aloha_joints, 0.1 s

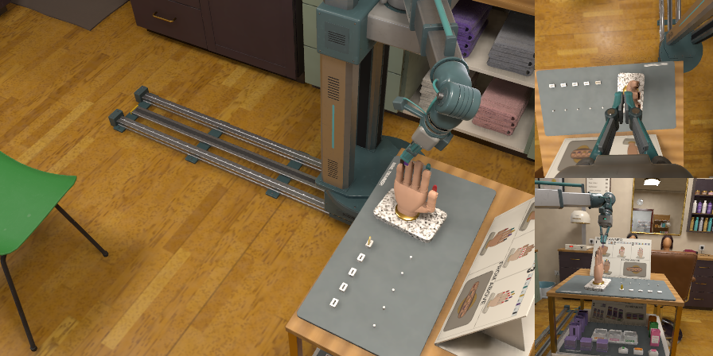R joints 59 96 114 116 -21 -107 -63, 309 -589 1043, -40 1 -92, 1 100 0, 1. Torso joints 694. Base. Camera 652 -1618 2165, -40 53 -75, 84 53 -7
[1.036, 1.670, 0.114, 0.116, -0.363, -1.875, -1.099, 0.01, 0.694, 0.000, 0.000, 0.000]

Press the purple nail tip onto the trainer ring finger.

[1.012, 1.665, 0.107, 0.109, -0.367, -1.914, -1.011, 0.00, 0.694, 0.000, 0.000, 0.000]
